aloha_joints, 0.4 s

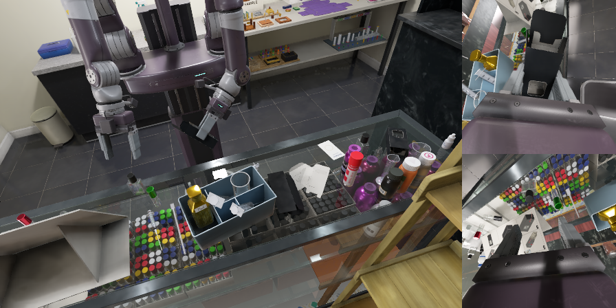R joints 0 18 19 115 -48 11 65, 471 -219 194, 36 -14 -92, 33 94 -1, 75. L joints -3 23 39 113 114 50 -31, 413 17 152, 34 -71 -61, -88 -1 -48, 55. Torso joints 942. Base. Camera 1073 14 682, -70 10 -70, 24 96 -11
[-0.045, 0.399, 0.679, 1.975, 1.995, 0.872, -0.544, 0.59, 0.001, 0.315, 0.324, 2.011, -0.840, 0.184, 1.137, 0.80, 0.942, 0.000, 0.000, 0.000]

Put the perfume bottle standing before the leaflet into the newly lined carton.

[-0.043, 0.400, 0.679, 1.974, 1.988, 0.875, -0.547, 0.54, 0.090, 0.635, 0.111, 1.877, -0.108, 0.479, 0.469, 0.73, 0.942, 0.000, 0.000, 0.000]
